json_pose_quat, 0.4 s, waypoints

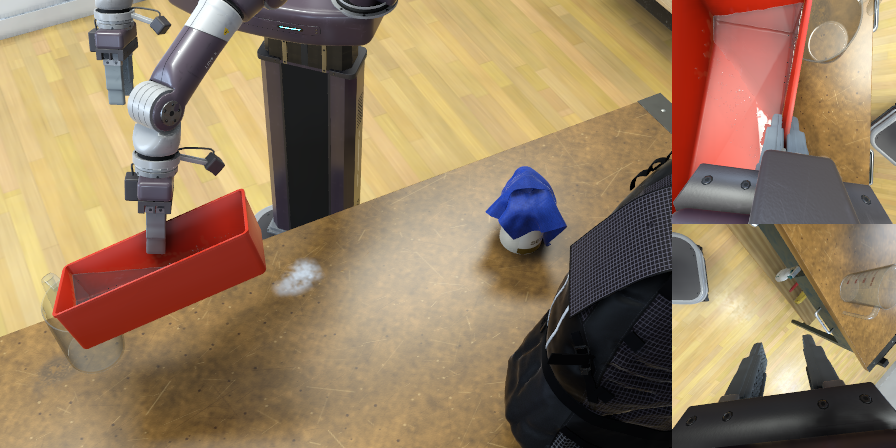R 395 -167 1177, 39 11 -91, 88 23 41, 45. L 692 51 1178, 41 5 -91, -82 -41 -40, 7. Camera 1429 597 2260, -61 -21 -76, -32 95 0
{"right": {"position": [0.395, -0.167, 1.177], "rotation": [0.124, 0.597, 0.775, 0.169], "gripper": 0.045}, "left": {"position": [0.692, 0.051, 1.178], "rotation": [0.137, -0.822, 0.528, -0.164], "gripper": 0.007}}

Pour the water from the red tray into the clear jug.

{"left": {"position": [0.692, 0.051, 1.180], "rotation": [0.140, -0.821, 0.527, -0.168], "gripper": 0.000}}
